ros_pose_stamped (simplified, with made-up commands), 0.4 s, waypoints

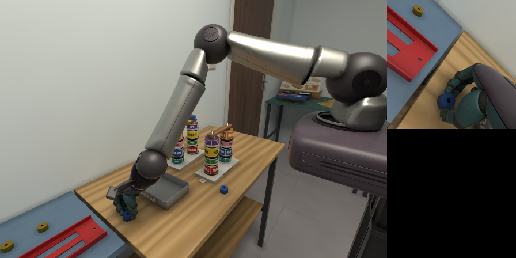R 531 348 818, 0 0 -100, 100 8 0, 25, tips 15 24 125, 24 65 126, 6 63 126, -10 40 66, -22 39 59. Base. Camera 61 599 1283, 59 -73 -35, -78 -63 0
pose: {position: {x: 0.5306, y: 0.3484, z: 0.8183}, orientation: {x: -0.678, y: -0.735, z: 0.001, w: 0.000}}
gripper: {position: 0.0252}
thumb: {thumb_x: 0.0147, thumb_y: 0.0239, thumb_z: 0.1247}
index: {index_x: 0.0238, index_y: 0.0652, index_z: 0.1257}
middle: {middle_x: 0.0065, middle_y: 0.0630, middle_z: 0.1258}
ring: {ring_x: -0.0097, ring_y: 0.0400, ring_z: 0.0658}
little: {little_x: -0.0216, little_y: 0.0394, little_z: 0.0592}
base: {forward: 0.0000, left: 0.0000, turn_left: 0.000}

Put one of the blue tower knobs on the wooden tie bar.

pose: {position: {x: 0.5304, y: 0.3439, z: 0.8264}, orientation: {x: -0.668, y: -0.744, z: 0.002, w: 0.000}}
gripper: {position: 0.0077}
thumb: {thumb_x: 0.0167, thumb_y: 0.0418, thumb_z: 0.1197}
index: {index_x: 0.0226, index_y: 0.0586, index_z: 0.1235}
middle: {middle_x: 0.0063, middle_y: 0.0553, middle_z: 0.1230}
ring: {ring_x: -0.0097, ring_y: 0.0399, ring_z: 0.0615}
little: {little_x: -0.0201, little_y: 0.0394, little_z: 0.0550}
base: {forward: 0.0002, left: -0.0007, turn_left: 0.000}
